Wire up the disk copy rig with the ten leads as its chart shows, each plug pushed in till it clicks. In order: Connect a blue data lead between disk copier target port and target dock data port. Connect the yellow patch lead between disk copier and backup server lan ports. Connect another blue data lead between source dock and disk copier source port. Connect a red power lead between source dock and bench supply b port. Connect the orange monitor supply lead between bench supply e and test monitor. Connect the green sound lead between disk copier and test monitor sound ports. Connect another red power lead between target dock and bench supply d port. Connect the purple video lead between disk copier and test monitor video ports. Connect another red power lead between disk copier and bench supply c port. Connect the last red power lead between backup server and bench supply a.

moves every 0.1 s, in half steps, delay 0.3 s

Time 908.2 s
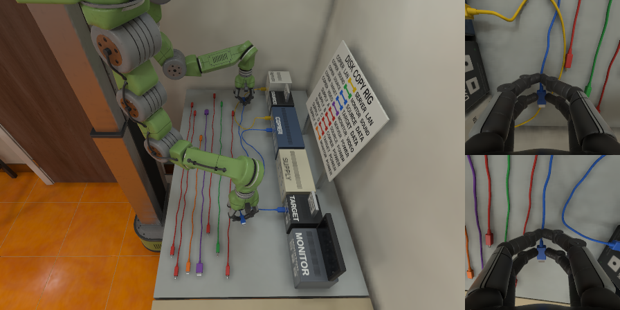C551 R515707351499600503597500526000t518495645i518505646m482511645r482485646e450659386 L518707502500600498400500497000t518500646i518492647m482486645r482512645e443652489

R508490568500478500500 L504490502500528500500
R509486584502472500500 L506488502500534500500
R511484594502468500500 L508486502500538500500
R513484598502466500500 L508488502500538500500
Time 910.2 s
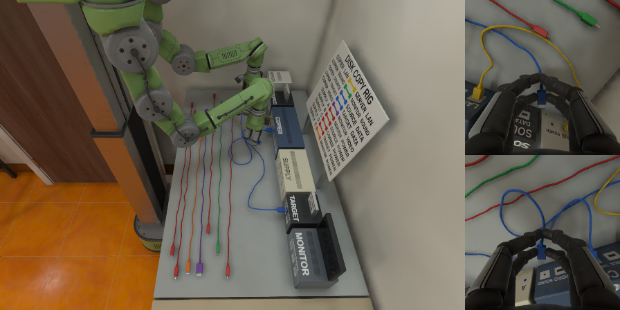C551 R528703440496600500526501597000t519495645i518505646m482511645r482485646e466655403 L526703504497600499462500593000t518500646i518492647m482486645r482512645e453647491

R521508583502472500500 L516508501500534500500
R530516563504478500500 L522516501500530500500
R531522535504488500500 L528522501500518500500
R528520513 L528522499500508500500
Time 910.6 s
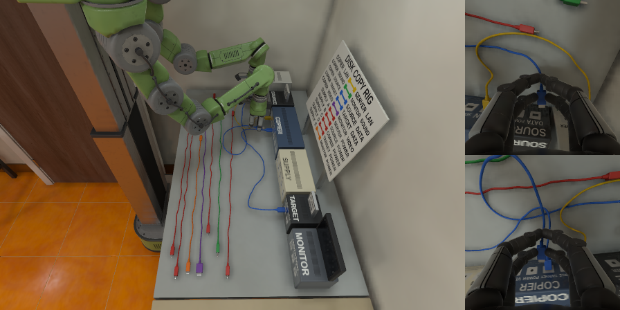C551 R531703460496600499503501600000t519495645i518505646m482511645r482485646e474650415 L528704504497600499490500599000t518500646i518492647m482486645r482512645e455646491

R516512499502500498500 L516514497
R504504496
hold
hold
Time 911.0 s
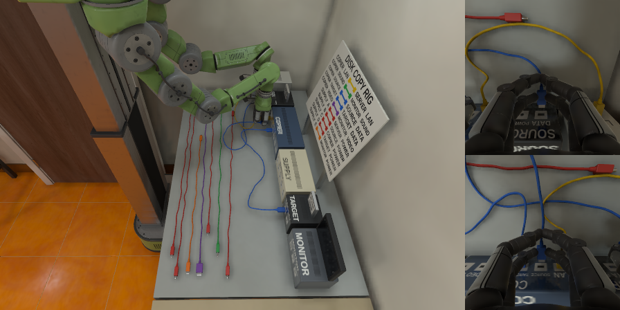C551 R536708467495600499495500600000t519495645i518505646m482511645r482485646e479646419 L534708505496600499501501600000t518500646i518492647m482486645r482512645e460646492

L498498500500500498500
hold
R502498498
R502498496
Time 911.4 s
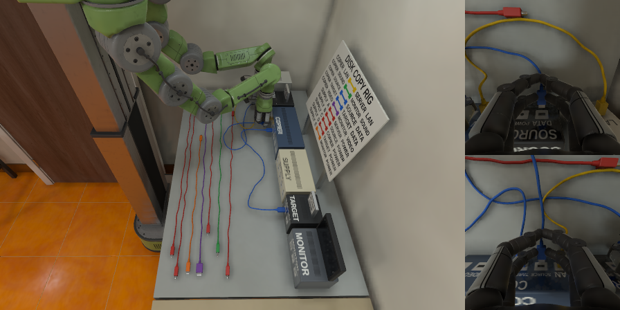C551 R537708467496600500495500600000t519496645i518505646m482511645r482485646e479646419 L534709504496600500501501600000t518500646i518492647m482486645r482512645e460646492

hold
hold
hold
L500498498500500502500
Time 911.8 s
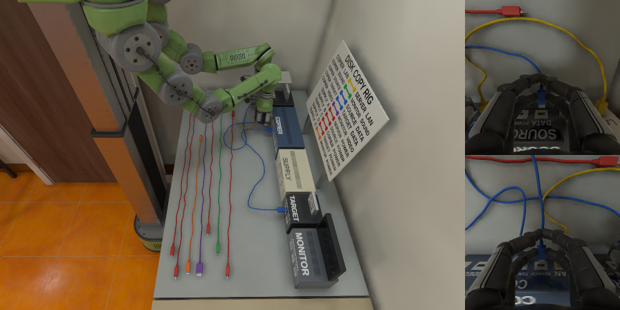C551 R538708467496600500495500600000t519496645i518505646m482511645r482485646e480646419 L535709504497600499501501600000t518500646i518492647m482486645r482512645e460647492

R500500498 L504496498502500504500
R502500496 L510494498502502506500
R502498496500500502500 L512494496500502506500
R504498498 L510496498500500506500
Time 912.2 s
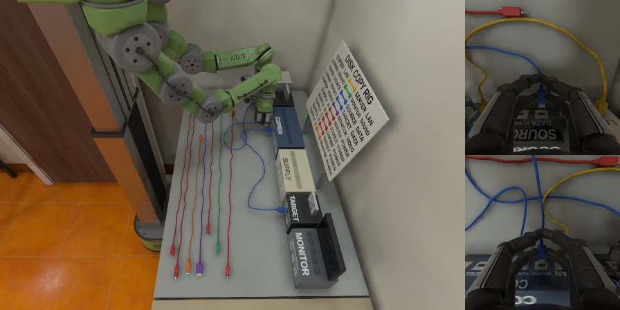C551 R538708467496600500495500600000t519496645i518505646m482511645r482485646e480646419 L535709504495600500501500600000t518500646i518492647m482486645r482512645e461646492

R506498498 L508498498
R506500498 L508498498
R508498498 L508498498
R508498498 L508498498
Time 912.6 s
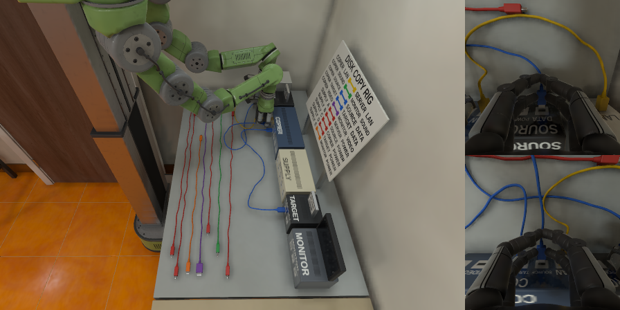C551 R539708467495600500495500600000t519496645i518505646m482511645r482485646e481645419 L537708504491600500502500600000t518500646i518492647m482486645r482512645e466645492

R510498498 L508498498
R510500498 L510498498
R512498498 L510498500
R514498498 L514498500
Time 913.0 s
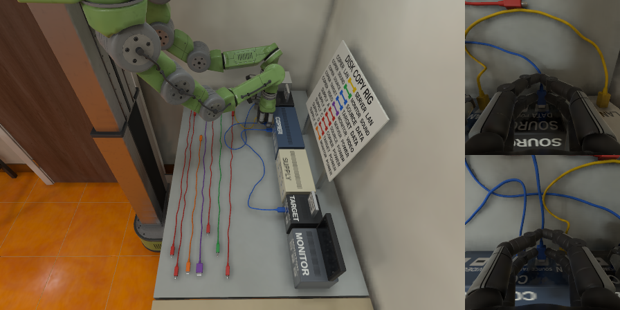C551 R540708467495600500495500600000t519496645i518505646m482511645r482485646e482645420 L539708504491600500502500600000t518500646i518492647m482486645r482512645e468644493

R518498499 L516498501
R518500499 L514498498
L512500498
hold
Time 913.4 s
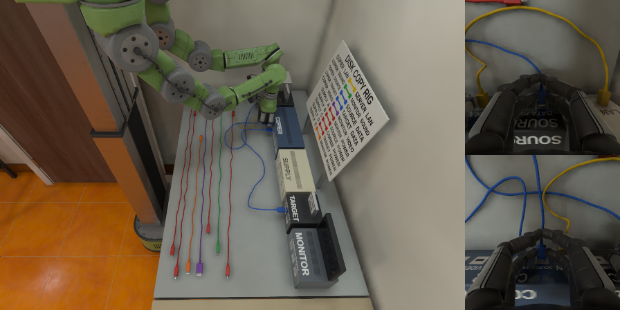C551 R542708467494600500495500600000t519496645i518505646m482511645r482485646e484643421 L540708504491600500501500600000t518500646i518492647m482486645r482512645e470644493

hold
L506498500
hold
R508498498 L500498500
R502498498 L490498498
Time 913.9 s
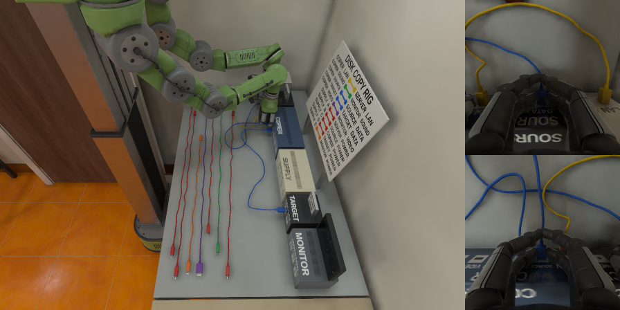C551 R542709467494600500495500600000t519496645i518505646m482511645r482485646e485643421 L541708504491600500502500600000t518500646i518491647m482486645r482512645e471644493

R500498498t500527481i500460467m500460471r500544470 L486498498t500472479i500544465m500541473r500460472
R500498496t500512492i500478485m500476487r500528486 Lt500489491i500526483m500525487r500476487
R500496496t500493500i500504498m500499499r500505498 L488498498t500511500i500500497m500504499r500498499
Rt500486502i500514501m500508502r500496501 Lt500518501i500489499m500495501r500507501
Rt500484502i500517501m500508501 Lm500495501r500507501
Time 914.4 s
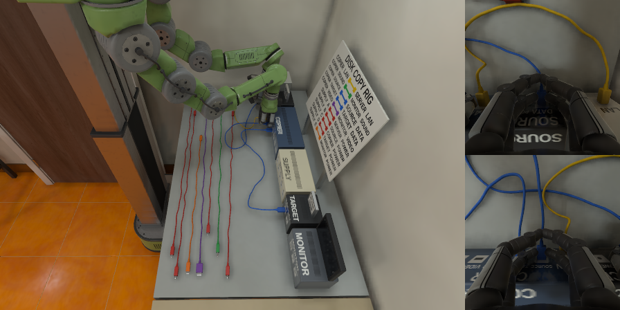C551 R542709467494600500495500600000t519496645i518505646m482511645r482485646e484644420 L541708504492600500502500600000t518500646i518492647m482486645r482512645e469644493

Rt500490502i500512502m500508501r500496501 Lm500494501r500507501
Rt500497500m500504500 Lm500497501r500503501
Rt500501500m500501500r500499500 Lm500499500
R496490498 L496488498m500501500r500499500
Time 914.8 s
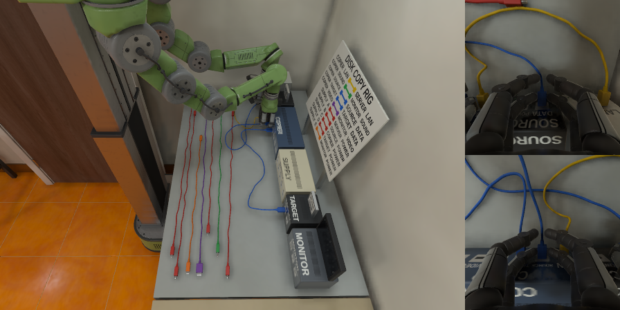C551 R542708467495600500495500600019t519481646i518517646m482518647r482482647e484644420 L539708504492600500502500600017t518517646i518484646m482482646r482518646e468644493

R492470498e500502500 L492470498e496486500
R472460499t500497500i500502500m500503500r500498500 L472462497t500503500i500497500m500498500r500502499
R440466498t500497500 L442468496r500502500
R426478496t500496500i500503500m500504500r500497500 L426480496t500504500i500497500m500496500r500503500
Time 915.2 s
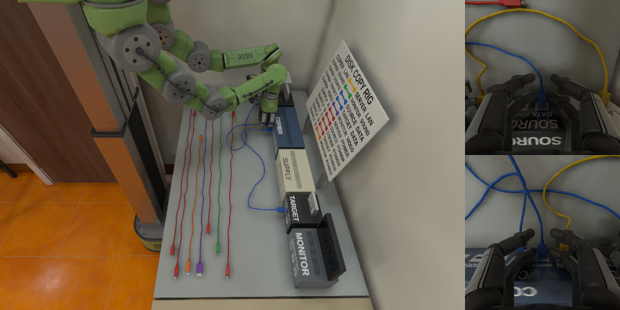C551 R542707466495600500495500600022t519481646i518519646m482519646r482481647e483644420 L539707504492600500502500600022t518519647i518481646m482480646r482520647e467643493

R436486494 L434490496
R458494497 L458498497
R482500497 L484500499r500501500
hold
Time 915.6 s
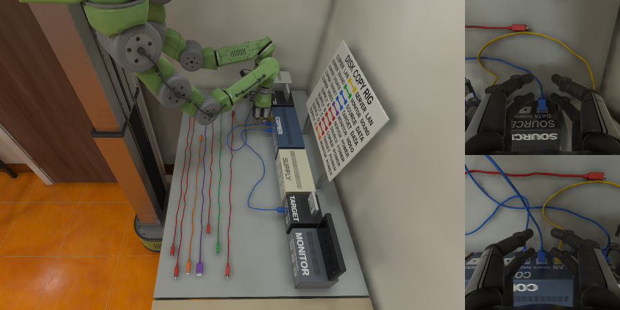C551 R531701466495600500495500600028t519478646i518522646m482522646r482478647e475649417 L528701504492600500502500600028t518522647i518478646m482478646r482522647e455643491

hold
hold
hold
L494498496
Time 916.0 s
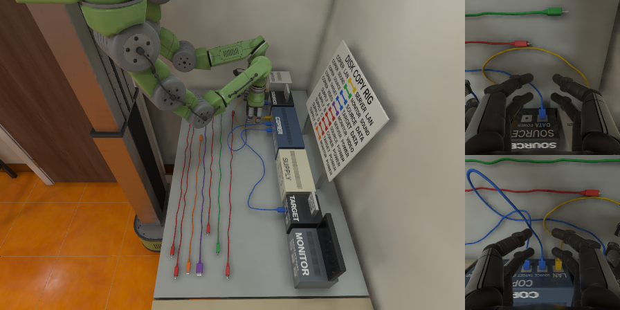C551 R528701466495600500495500600030t519477646i518523646m482523646r482477647e473650416 L525701504492600500502500600029t518523647i518478646m482477646r482523647e454643491

R494498498 L494498496
R494498498 L496498496
L498498496
hold
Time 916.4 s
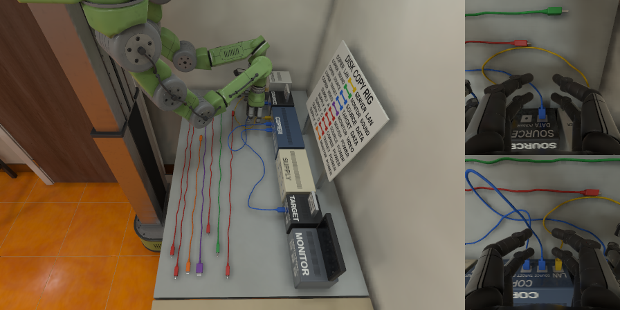C551 R527700466495600500495500600030t519477646i518523646m482523646r482477647e473650416 L524701504492600500502500600029t518523647i518478646m482477646r482523647e453643491

hold
hold
B495497500
B483492500
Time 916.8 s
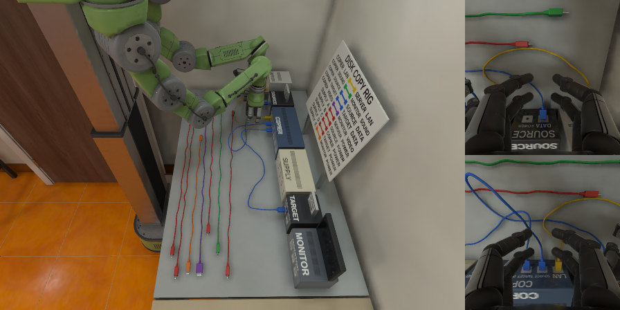C551 R527700466495600500495500600030t519477646i518523646m482523646r482477647e473650416 L524701503492600500502500600029t518523647i518478646m482477646r482523647e453643491

B468485500
B456479499
B451476499
B453477499
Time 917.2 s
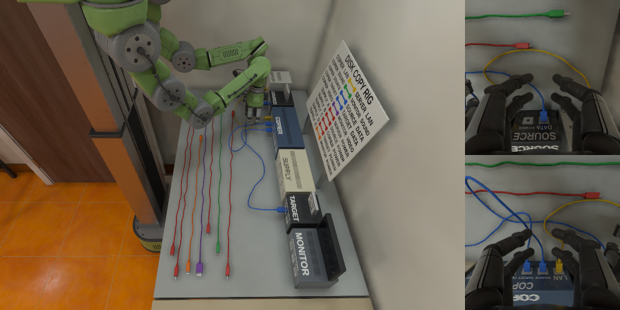C551 R524701465494600499495500600030t519477646i518523646m482523646r482477647e466650412 L521702502491600500502501600029t518523647i518478646m482477646r482523647e446643487

B461481500
B474487500
hold
hold
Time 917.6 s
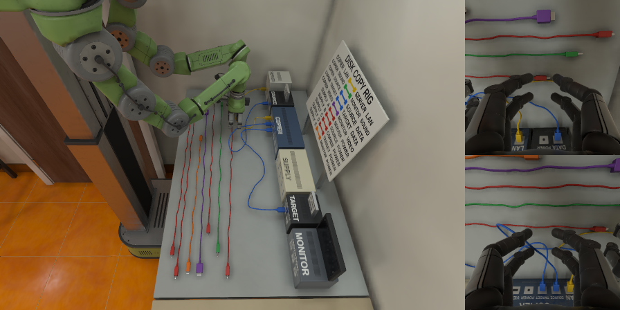C551 R504700454495600500495500600030t519477646i518523646m482523646r482477647e451650404 L501700491492600500502500600029t518523647i518478646m482477646r482523647e431643479

hold
hold
hold
hold
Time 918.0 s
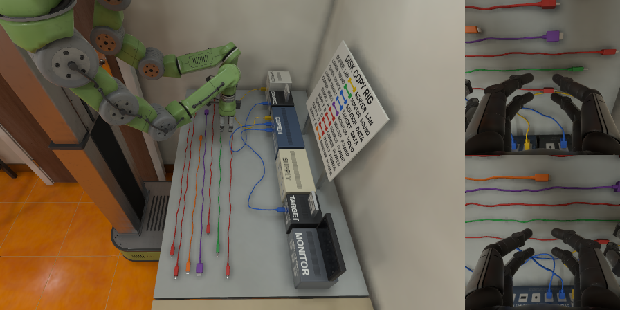C551 R499700451495600500495500600030t519477646i518523646m482523646r482477647e445650401 L496701488492600500502500600029t518523647i518478646m482477646r482523647e426643476

hold
hold
hold
hold
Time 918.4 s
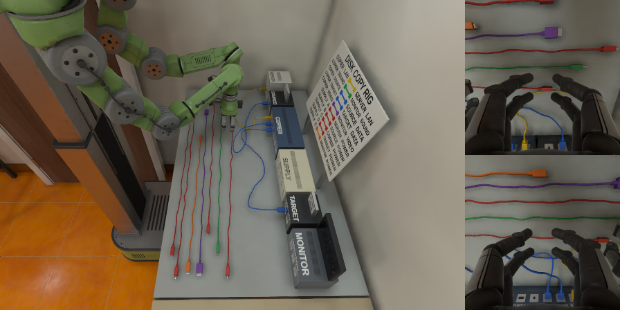C551 R499700451495600500495500600030t519477646i518523646m482523646r482477647e445650401 L496701489492600500502500600029t518523647i518478646m482477646r482523647e425643476

hold
hold
hold
hold
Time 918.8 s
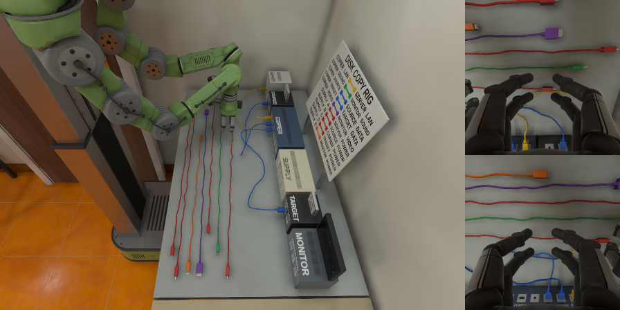C551 R500700451495600500495500600030t519477646i518523646m482523646r482477647e445650401 L497701489492600500502500600029t518523647i518478646m482477646r482523647e426643476

hold
hold
hold
hold
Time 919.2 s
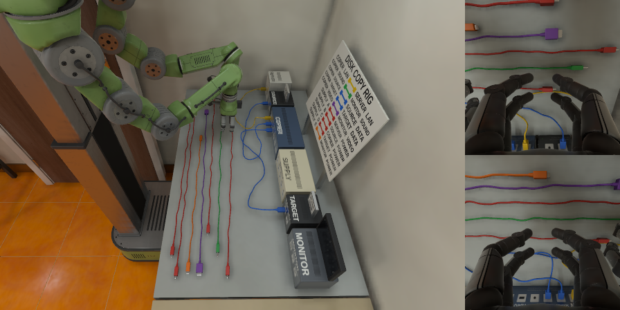C551 R499700451495600500495500600030t519477646i518523646m482523646r482477647e445650401 L496701488492600500502500600029t518523647i518478646m482477646r482523647e426643476

hold
R499498474500506500500i500501500r500499500 L500498498500492500500i500499500
R500500446500514500500 L502498498500484500500t500501500m500499500r500501500
R501500418500522500500 L504498496500476498500
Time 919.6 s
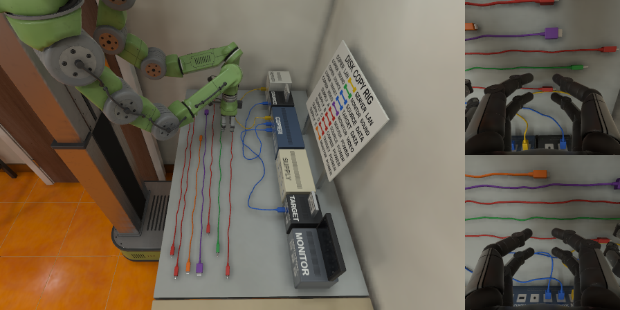C551 R499700451495600500495500600030t519477646i518523646m482523646r482477647e445650401 L497701489492600500502500600029t518523647i518478646m482477646r482523647e426643476

R503500398500528500500t500499500i500501500m500501500r500499500 L506498496502470498500i500498500r500502500
R504502388500530500500i500501500 L508498496502464498500t500501500m500499500
R504502386500532500500r500499500 L506498496500464498500
R504502386498532500500t500499500i500501500m500501500 L506498498500464498500
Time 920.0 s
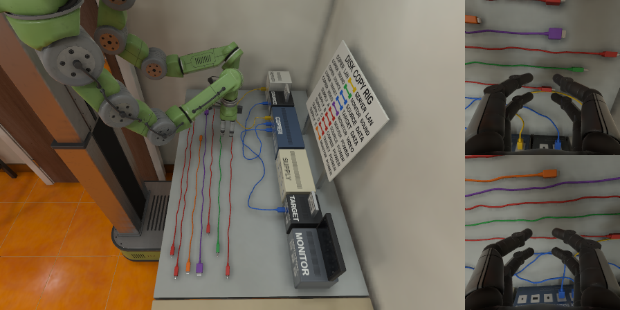C551 R500700442495600500504500600030t519477646i518523646m482523646r482477647e442653396 L497701488492600499492500600031t518524647i518477646m482476646r482523647e426644476

R504500386498534500500 L504500498500464498500
R504502386498536500500 L504500498502464498500
R504502386498536500500 L504502498502462500500
R504502386496538500500 L506500498500464500500
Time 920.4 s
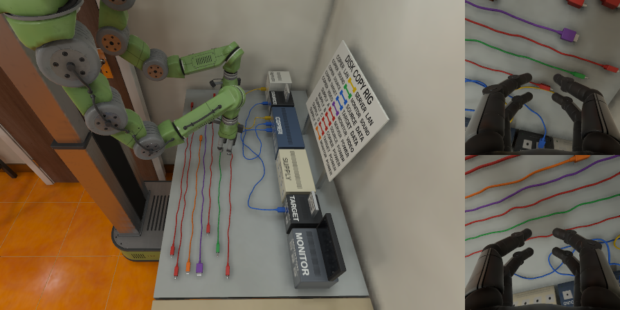C551 R501701418495600502527499596032t519476646i518524647m482524647r482476647e436656385 L499701488493600498466500594033t518525647i518475646m482475647r482525647e427645476

R504502384496540500500 L504500498500464498500
R504502386498540500500 L502500498502464498500
R504502386498540500500 L502500498502464500500
R504502386496540500500 L504500500500464498500
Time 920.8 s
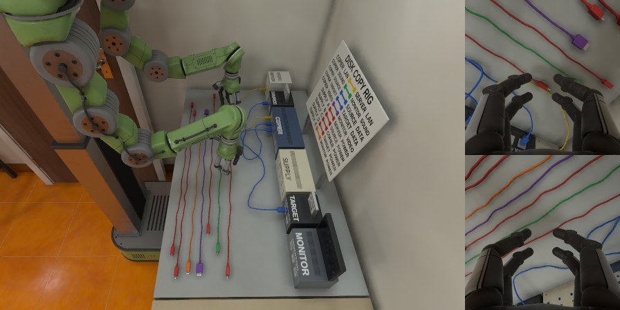C551 R502701394496600503551499586033t519475646i518525647m482525647r482476647e431658378 L500701488494600497442500582033t518525647i518475646m482475647r482525647e428646477

R504502386496540500500 L504502500500464498500
R504502386498540500500 L504502498502464500500
R504500384498540500500 L504500498502464500500
R504500386498540500500 L504500498500464498500
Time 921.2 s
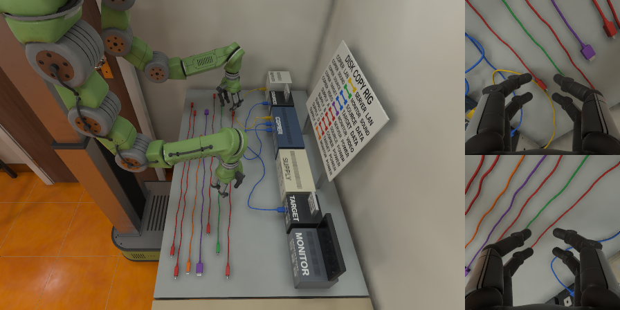C551 R503702368497600504576500565033t519475646i518525647m482525647r482476647e430658373 L502702487497600496421500561033t518525647i518475646m482475647r482525647e428648477

R504500386496540500500 L502502498500464498500
R504502386496538500500 L504502500502464498500
R504502388498538498500 L504502500502464500500
R503508392498540498500 L506506498500464500500
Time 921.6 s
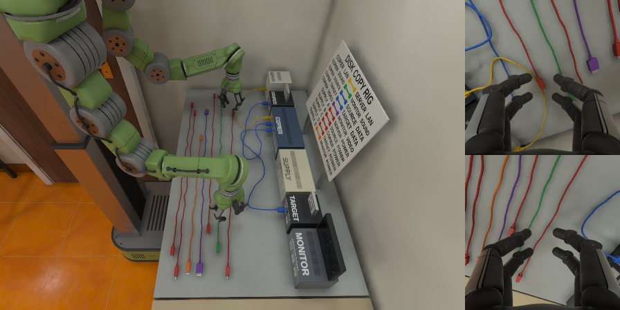C551 R503702344498600504591500541033t519475646i518525647m482525647r482476647e435657367 L503702487498600496407500538033t518525647i518475646m482475647r482525647e428649477

R503512404498538500500 L508512496500468500500
R502512426498528500500 L508514498500474498500
R502508452498520500500 L506510500500482498500
R501504476
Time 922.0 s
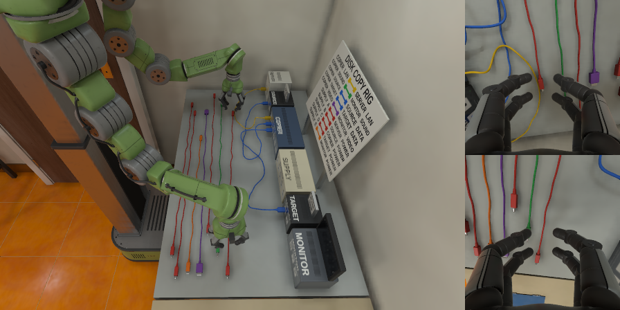C551 R504703324500600504599500517033t519475646i518525647m482525647r482476647e440655360 L504703487499600497401499515033t518525647i518475646m482475647r482525647e429650477

hold
hold
hold
hold
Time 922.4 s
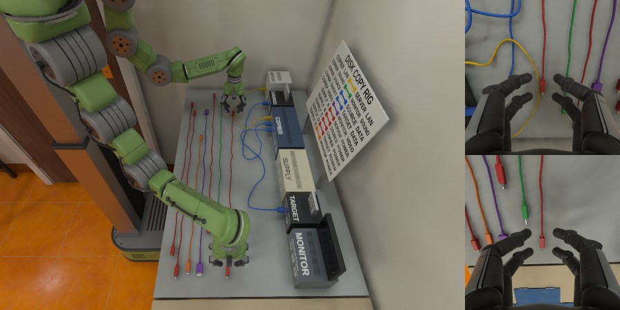C551 R505706312499600504600500501033t519475646i518525647m482525647r482476647e443653355 L506705486500600497400500501033t518525647i518475646m482475647r482525647e430651477

hold
R500498502 L500500502
R502498504 L502500504
L500500504
hold
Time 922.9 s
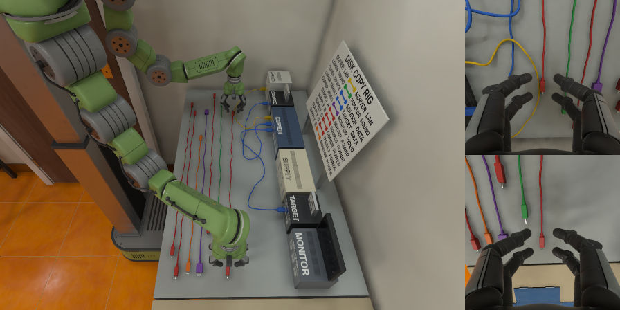C551 R505706312500600503600500502033t519475646i518525647m482525647r482476647e443653355 L506705486500600497400500502033t518525647i518475646m482475647r482525647e430651477

hold
R496514500498504498500t500502500i500498500m500498500r500503500 L496512500502506500500t500498500i500502500m500502500r500497500
R494530498t500505500i500495500m500495500r500506500 L494526498502512500500t500495500i500504500m500505500r500495500
R494536500500504500500 L492534498500514500500r500495500
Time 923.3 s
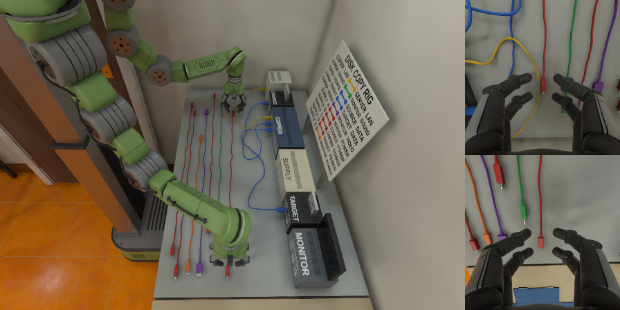C551 R505706312500600503600500502033t519475646i518525647m482525647r482476647e443653355 L506706487500600497400500502033t518525647i518475646m482475647r482525647e430651477

R496530500t500504500i500495500m500495500 L494534500500512500500t500496500i500504500m500505500r500496500
R496524502t500506498i500490497m500490497r500510496 L496530502500508500500t500497499i500504499m500504499r500495499
R498520502498500498500t500501500i500498500m500498500r500501500 L496526502t500491497i500513496m500513496r500487496
R498518502r500499500 L498522502t500499500i500501500m500501500r500498500
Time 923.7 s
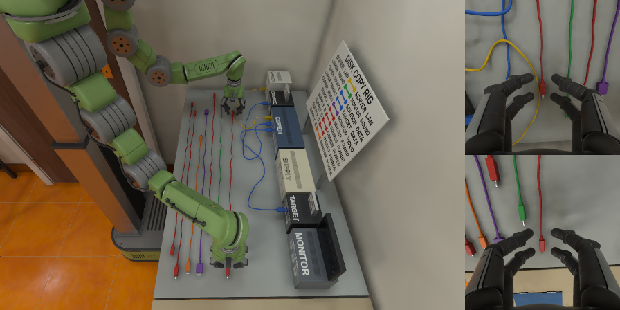C551 R505712312500600503600500499025t519480646i518521647m482521647r482481647e442653355 L505711486499600497400500509026t518520647i518478646m482479647r482521647e429652476

R498516502 L498518502t500495499i500506498m500507498r500493498
R498508500 Lt500504502i500495502m500494502r500506502
Lt500503501r500505501
Ri500501500 L498500500i500496502m500494502r500506502
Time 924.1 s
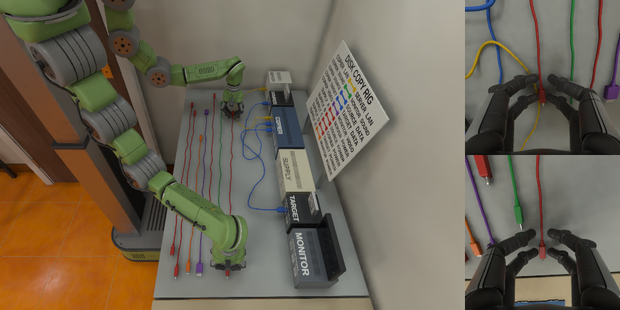C551 R504716312500600502600500499019t519482646i518517646m482517646r482483646e442654356 L505716486499600497401500512014t518515645i518485645m482486645r482513645e429653476

Rt500502500i500498500m500498500r500502500 L498500500t500498500i500500501m500500501r500499501
Rt500504500i500495500m500496500r500504500 Lt500495501i500503501m500503501r500496501
Rt500504500m500495500 L498502500t500495500i500504500m500504500
R500500500t500504500i500495500m500495500r500504500 Lt500495500i500505500m500505500r500494500
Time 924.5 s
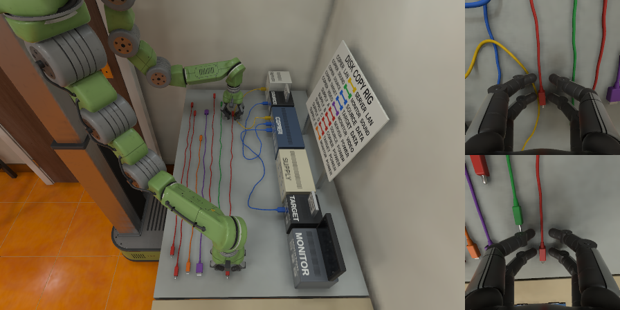C551 R504717312500600502600500499021t519481646i518518646m482518646r482482646e442654356 L505717486499600498401500512020t518518646i518482646m482483646r482517646e429653476

Rt500504500i500495500m500495500r500504500 Lt500494500i500505500m500506500r500494500
Rt500504500i500495500m500495500r500504500 Lt500495500i500505500m500505500r500493499
R498500502t500504500i500495500m500495500r500499500 Lt500495500i500505500m500506500r500493499
Rt500504500i500495500m500500499r500499500 Lt500495500i500505500m500507499r500498499
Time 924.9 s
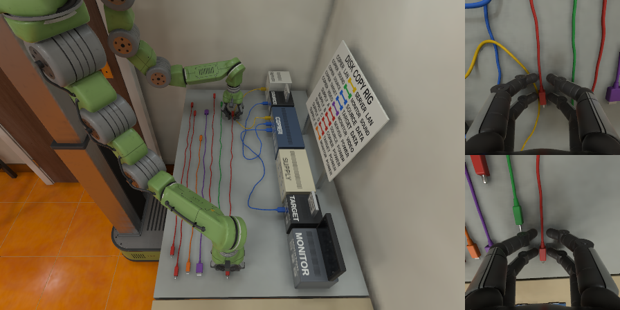C551 R504717312501600502600499499012t519485646i518513646m482514646r482486646e442654356 L505717486499600498401500512011t518513647i518486647m482486647r482515647e429653476

Rt500504500i500495500m500500499 Lt500495500i500505500m500502499r500498499
Rt500504500i500495500r500501500 Lt500495500i500506500
Rt500505500i500494500 Lt500494499i500507499
Rt500505500i500494499 Li500508499r500498500
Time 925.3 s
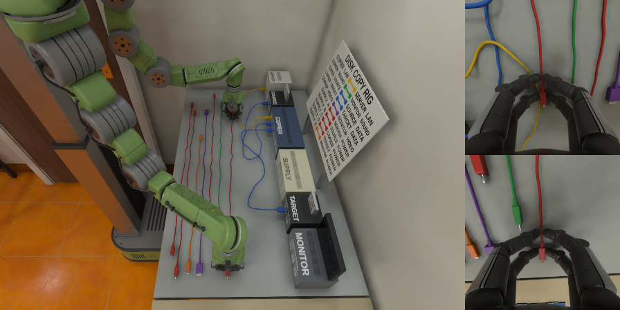C551 R505717312501600502600499499000t519491646i518507647m482512647r482485647e442654356 L505717486499600498401500512000t518506647i518491647m482489648r482515648e429653476

Rt500506499i500494499 L496504502500500500500t500491496i500512495m500510496r500490496
Rt500509496i500487494m500490497r500511496 Lt500477487i500531481m500529484r500470485
Rt500522487i500468480m500471485r500530484 Lt500466476i500545464m500543469r500456469
Rt500533477i500454463m500457470r500544470 Lt500465472i500548457m500547462r500453463
